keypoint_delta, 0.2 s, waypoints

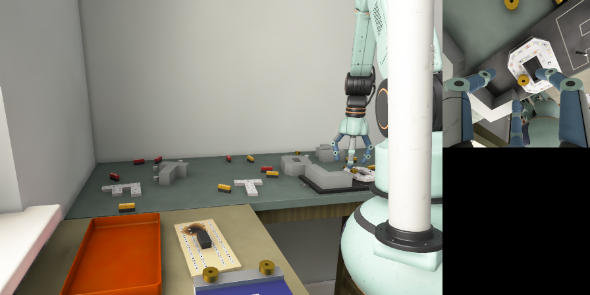R 432 306 1002, 0 100 0, 61 0 -79, 77, tips 0 -47 147, 40 23 147, -40 23 147. Base. Camera 381, 0 25 97, 100 0 0

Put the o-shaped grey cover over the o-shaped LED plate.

R470495524449501520551501479t500477500i523513500m477513500 B500500500
